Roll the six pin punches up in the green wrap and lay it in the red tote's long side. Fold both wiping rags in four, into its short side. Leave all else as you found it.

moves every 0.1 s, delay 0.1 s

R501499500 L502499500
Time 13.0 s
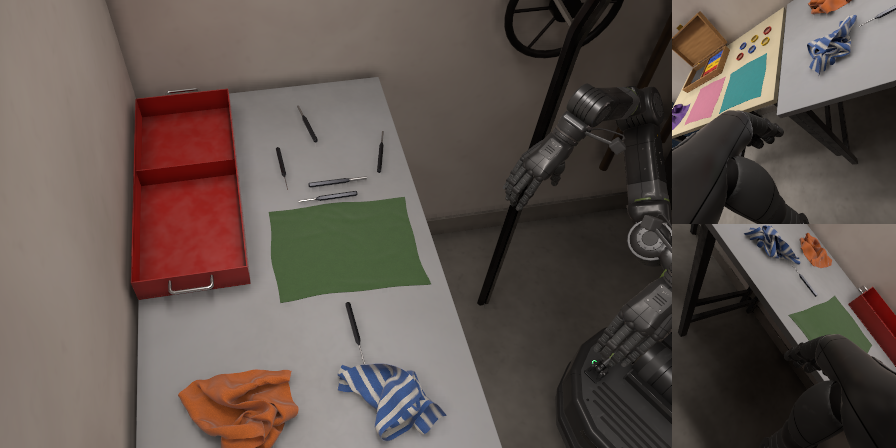C552 R613776487500600500417500444096t515488623i521606624m504606625r487607622l472604602e685766544 L629761390500600500583500556096t515512623i521394624m504394625r487393622l472396602e698744349

R497497489e486500499 L506501491
R491495472e473492494 L513503478
R486493459 L518505467
R485493454 L521505464
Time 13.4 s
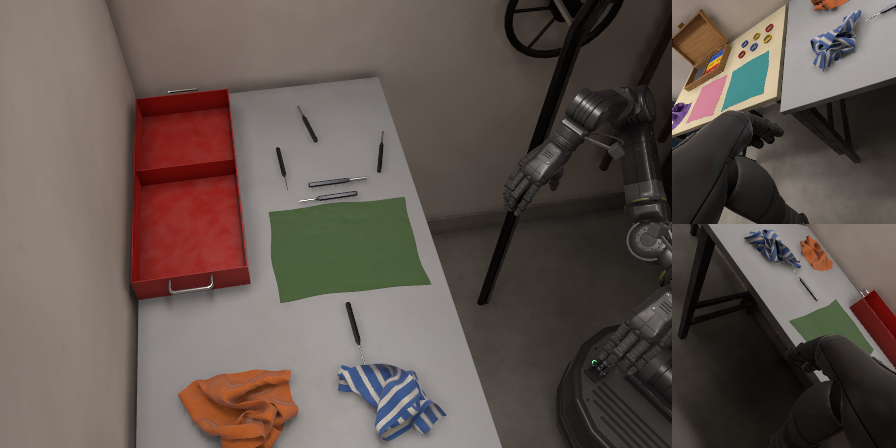C552 R610775478500600500417500444096t515488623i521606624m504606625r487607622l472604602e677762542 L633762383500600500583500556096t515512623i521394624m504394625r487393622l472396602e702746342

R486492456 L521505465
R486493457e475475477 L521505466
R485493457e473478476 L520505467
R485493457e470482474 L520506466
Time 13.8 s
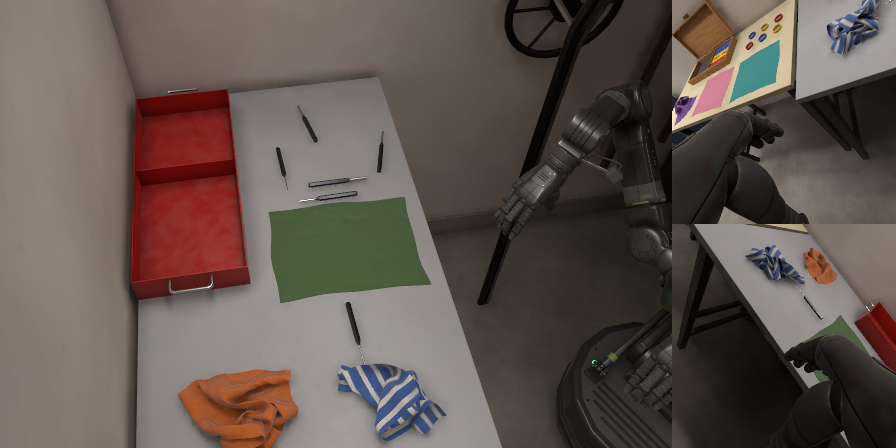C552 R603772460500600500417501444096t515488623i521606624m504606625r487607622l472604602e668751532 L641765368500600500583500556096t515512623i521394624m504394625r487393622l472396602e710750329

R485493457e472482471 L520505465
R485493457e471484470 L521505465
R485492456e468488469 L521505466
R485493456e467491468 L521506466
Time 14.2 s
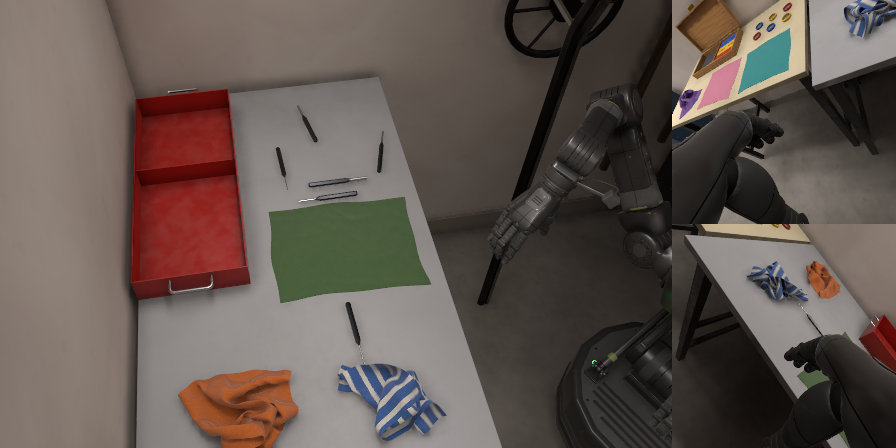C552 R596770443500600501417501444096t515488623i521606624m504606625r487607622l472604602e656744520 L648767354500600500583500556096t515512623i521394624m504394625r487393622l472396602e719755319

R489495467e476494475 L515504474
R495497484 L508501487
hold
hold
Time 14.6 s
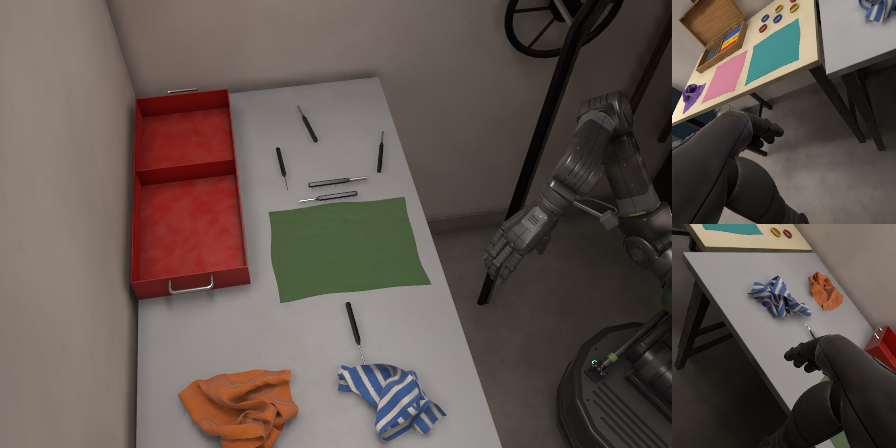C552 R592769434500600500417500444096t515488623i521606624m504606625r487607622l472604602e650743514 L652769347500600500583500556096t515512623i521394624m504394625r487393622l472396602e724758315

hold
R501499499
hold
L502498499
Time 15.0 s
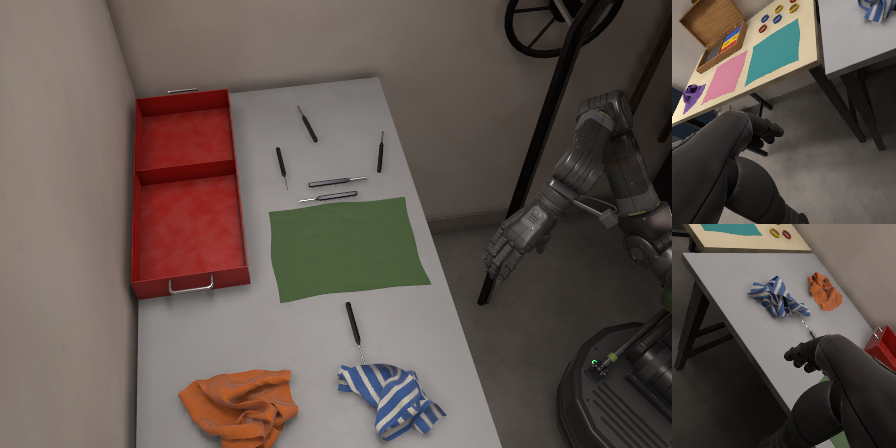C552 R592769434500600500417500444096t515488623i521606624m504606625r487607622l472604602e650743514 L651769347500600500583500556096t515512623i521394624m504394625r487393622l472396602e724758315

hold
hold
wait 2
R501500500 L501500500
Le502498500
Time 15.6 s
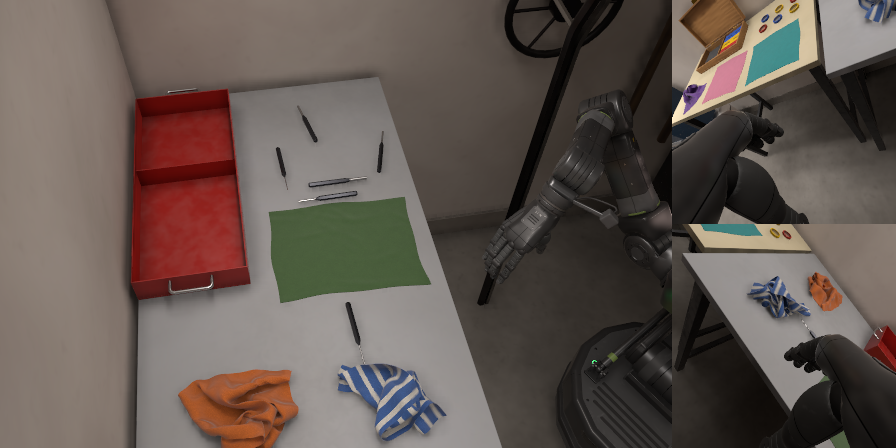C552 R592769434500600500417500444096t515488623i521606624m504606625r487607622l472604602e650743514 L652769347500600500583500556096t515512623i521394624m504394625r487393622l472396602e724758315

hold
Re500492501 L502499500e504495499
Le503495499
R501499500e500488502 Le505493499
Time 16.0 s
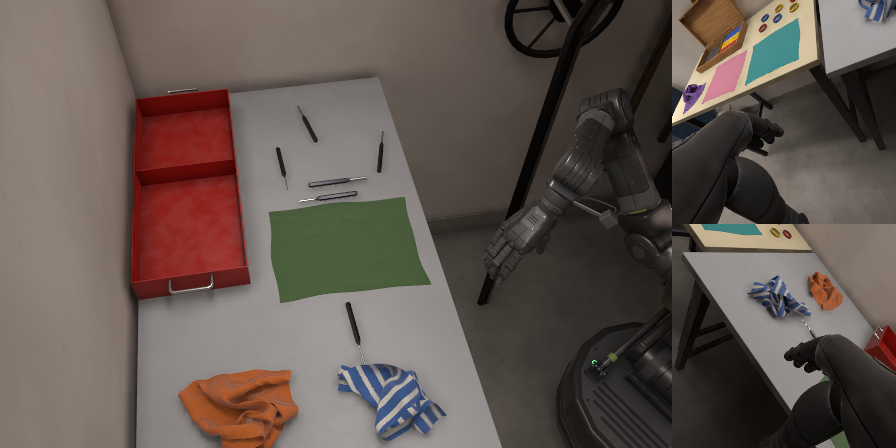C552 R592769434500600500417500444096t515488623i521606624m504606625r487607622l472604602e650740515 L652768347500600500583500556096t515512623i521394624m504394625r487393622l472396602e725756315

Re499488501 L501501499e504494499
Re500486501 Le505492499
Re500484501 Le505491499
Re500483501 L501500500e506491499
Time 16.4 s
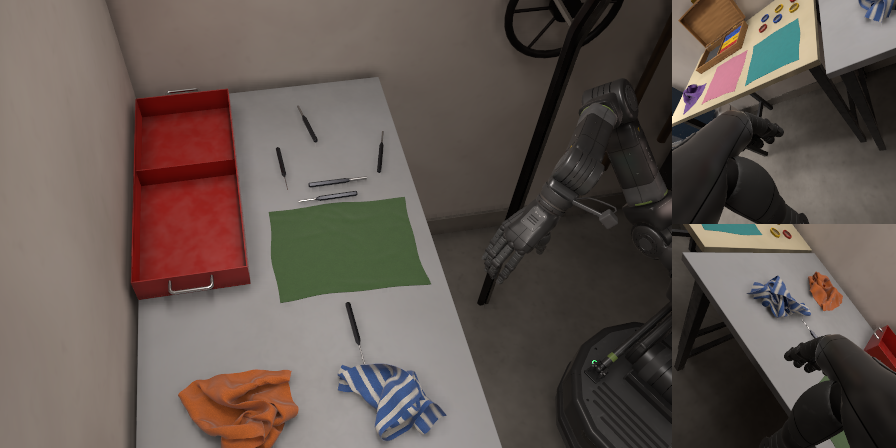C552 R592769434500600500417500444096t515488623i521606624m504606625r487607622l472604602e650735516 L652769347501600500583500556096t515512623i521394624m504394625r487393622l472396602e728753314

Re500481501 Le506489500
Re500480501 Le507488500
Re500478501 Le507487500
Re500477500 Le508486501
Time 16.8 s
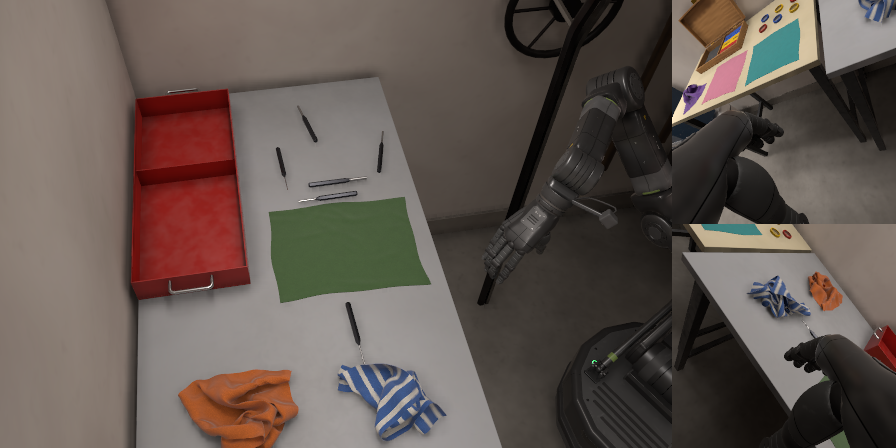C552 R592769434500600500417500444096t515488623i521606624m504606625r487607622l472604602e651727517 L652769347500600500583500556096t515512623i521394624m504394625r487393622l472396602e730747314

R501500500e500476499 Le508486501
Re499476498 Le507486501
Re499475498 L501500500e507485502
Re499475497 Le507484502
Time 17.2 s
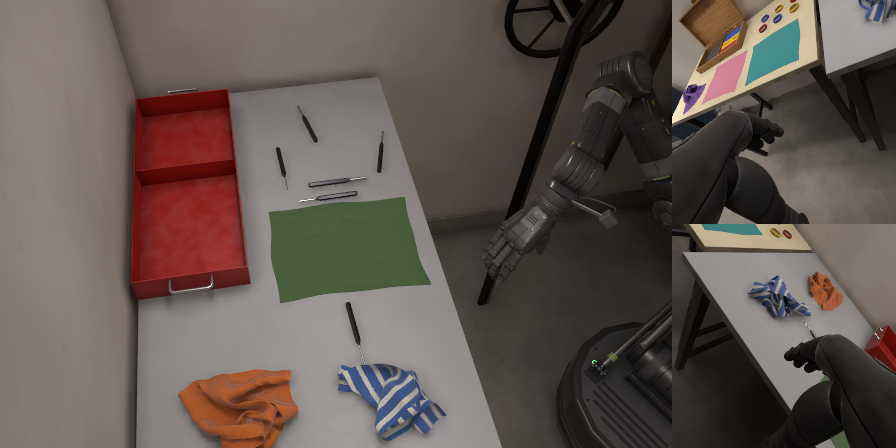C552 R592769434500600500417500444096t515488623i521606624m504606625r487607622l472604602e651717517 L652769347501600500583500556096t515512623i521394624m504394625r487393622l472396602e734741315

Re499475497 Le507484502
Re499476496 Le506485502
Re499477496 Le505485502
Re498478495 Le505486502
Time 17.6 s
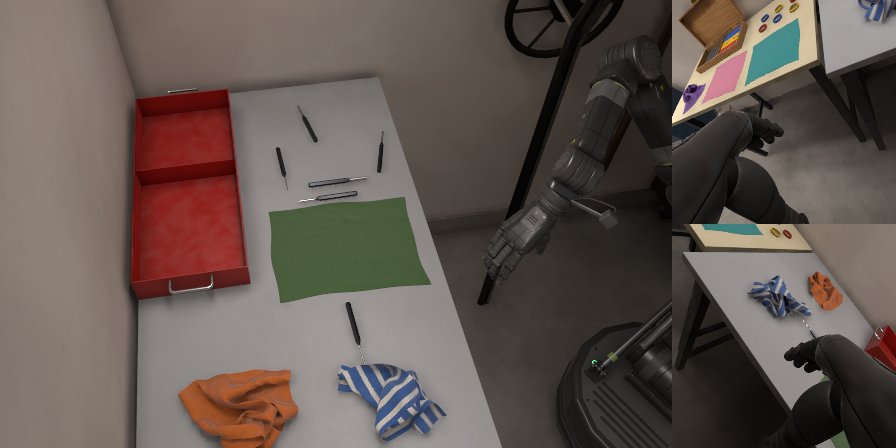C552 R592769434500600500417500444096t515488623i521606624m504606625r487607622l472604602e651707516 L652769347501600500583500556096t515512623i521394624m504394625r487393622l472396602e736735316

Re498477495 Le505486502
Re498477494 Le504485503
Re498478494 Le504485503
R502498500e498479493 Le503486503
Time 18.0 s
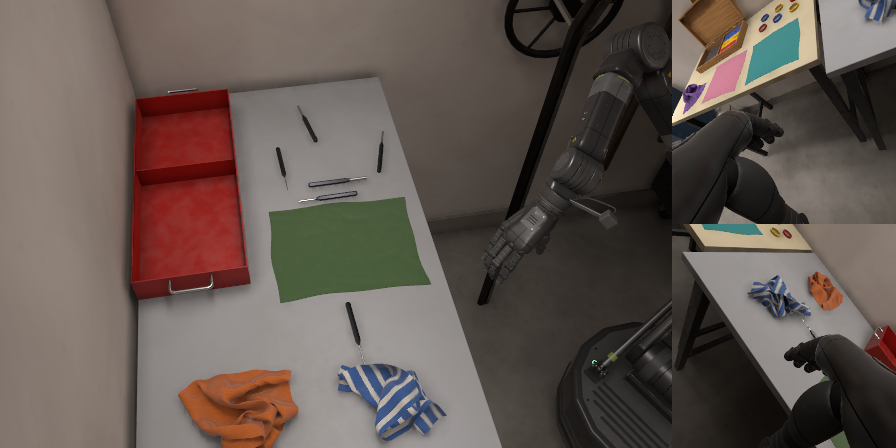C552 R592769434500600500417500444096t515488623i521606624m504606625r487607622l472604602e650698514 L652769347501600500583500556096t515512623i521394624m504394625r487393622l472396602e738729317

Re498479493 Le503487503
Re497479492 Le503486503
Re497479491 Le503485503
Re497480491 Le502486503
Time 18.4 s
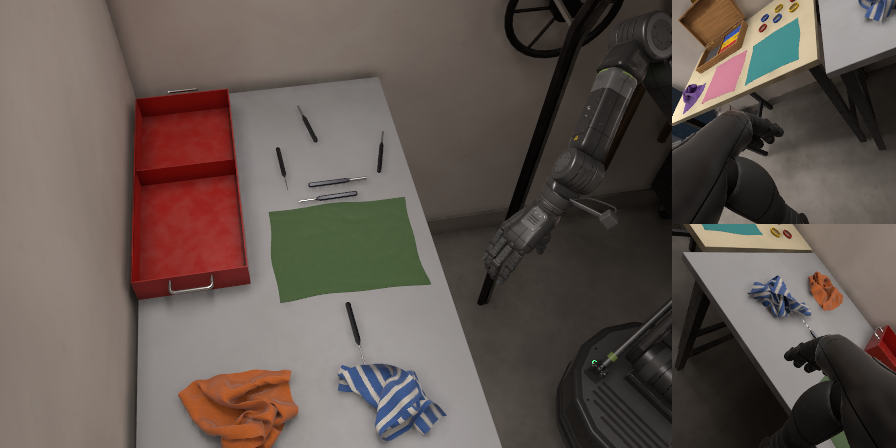C552 R592769434500600500417500444096t515488623i521606624m504606625r487607622l472604602e649689510 L652769347501600500583500556096t515512623i521394624m504394625r487393622l472396602e739723318

Re497481491 Le502487502
Re496481491 L501498500e502487502
Re496480490 Le501487502
Re496480489 Le501486502
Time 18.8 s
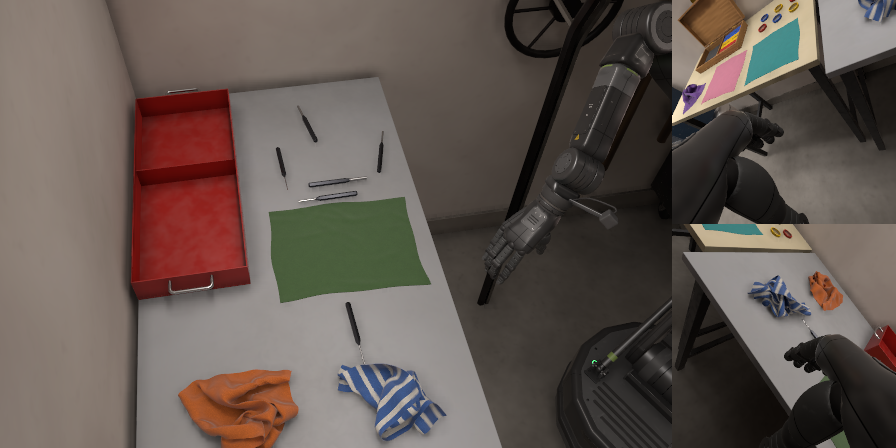C552 R592769434500600500417500444096t515488623i521606624m504606625r487607622l472604602e647682507 L652769347501600500583500556096t515512623i521394624m504394625r487393622l472396602e740717319

Re496481489 Le501486502
R501498501e495483489 Le500487502
Re495484490 Le500486502
Re494486492 L502498501e500487502
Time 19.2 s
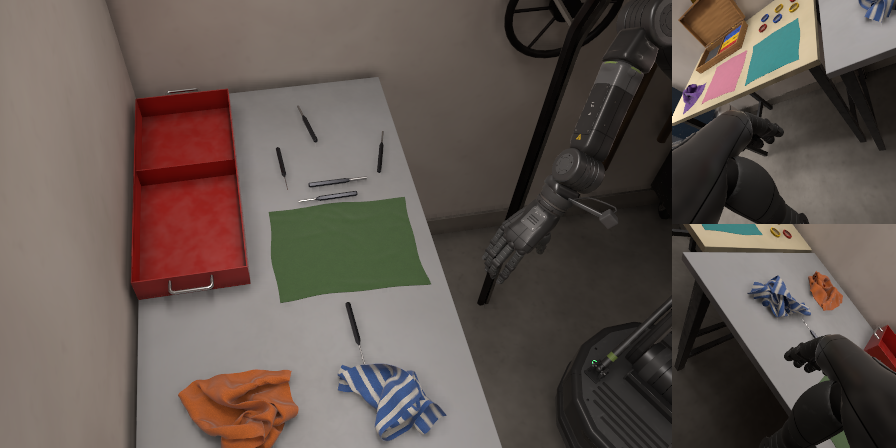C552 R592769434500600500417500444096t515488623i521606624m504606625r487607622l472604602e646674503 L652769347501600500583500556096t515512623i521394624m504394625r487393622l472396602e740712320

Re493490494 Le500489502
Re494492496 Le499491501
Re494494498 Le499492501
R501498500e495496499 L501499500e499493501
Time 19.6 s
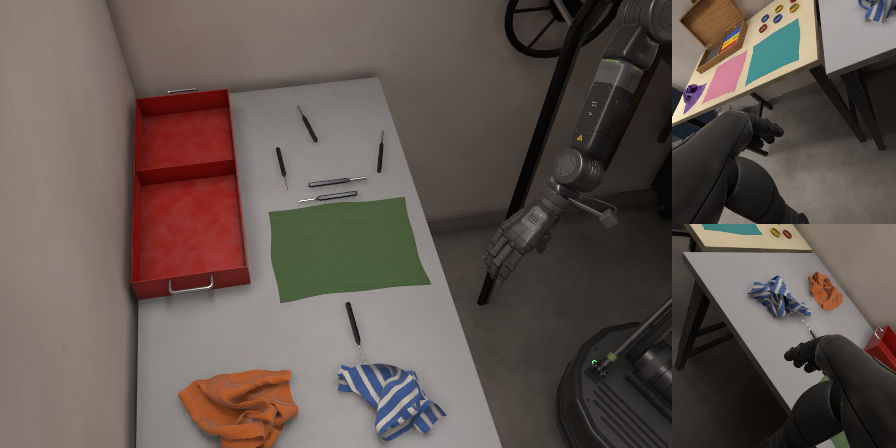C552 R592769434500600500417500444096t515488623i521606624m504606625r487607622l472604602e643671501 L652769347501600500583499556096t515512623i521394624m504394625r487393622l472396602e740708320

Re495497500 Le499493501
Re496498500 Le499495501
R501497500e496498500 Le500495500
Re497498500
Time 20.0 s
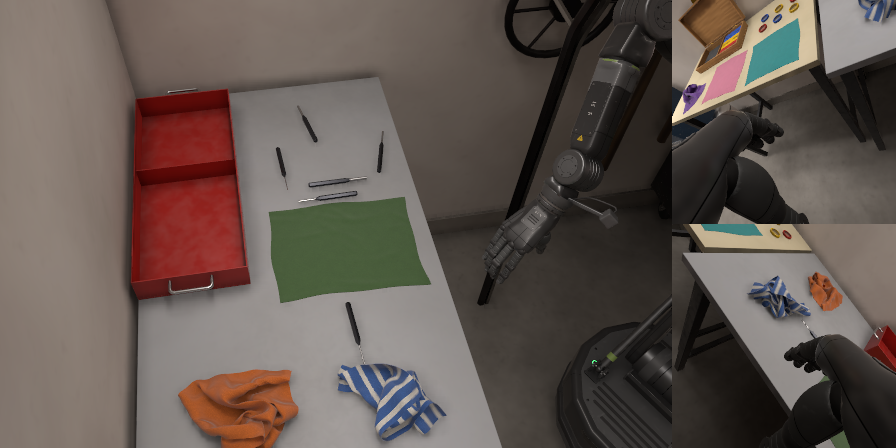C552 R592769434500600500417500444096t515488623i521606624m504606625r487607622l472604602e641670501 L652769347501600500583500556096t515512623i521394624m504394625r487393622l472396602e740705321

hold
L502498500
Re499500500 Le500499500
hold
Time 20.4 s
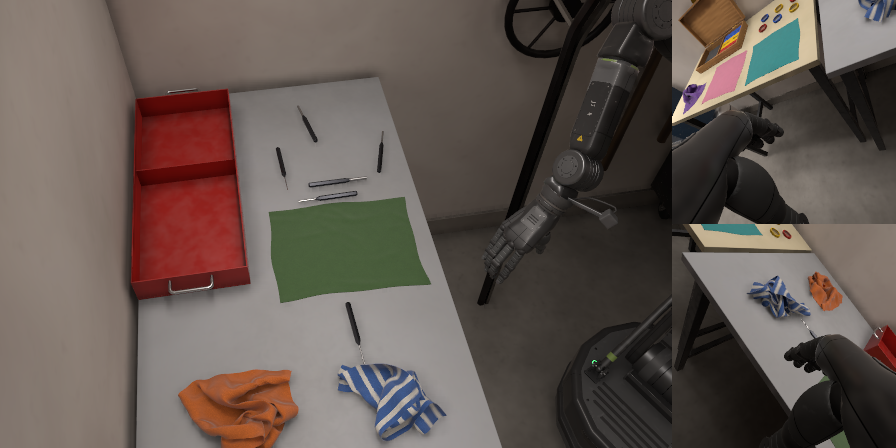C552 R592769434500600500417500444096t515488623i521606624m504606625r487607622l472604602e641669501 L652769347500600500583500556096t515512623i521394624m504394625r487393622l472396602e740705321

hold
L501500500
hold
hold
